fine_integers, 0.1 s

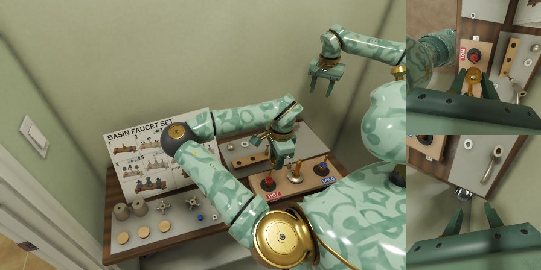R 595 -192 1080, 0 0 -100, 76 65 0, 49. L 358 98 1037, 0 1 -100, 100 -8 0, 36. Base. Camera -97 381 1675, 71 -9 -70, -23 -97 -10
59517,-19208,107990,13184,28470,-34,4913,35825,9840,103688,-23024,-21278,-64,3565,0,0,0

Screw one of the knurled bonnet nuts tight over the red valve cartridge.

59491,-19186,108006,13184,28471,-34,4913,35838,9747,103252,-23038,-21297,-12,2483,1,2,1
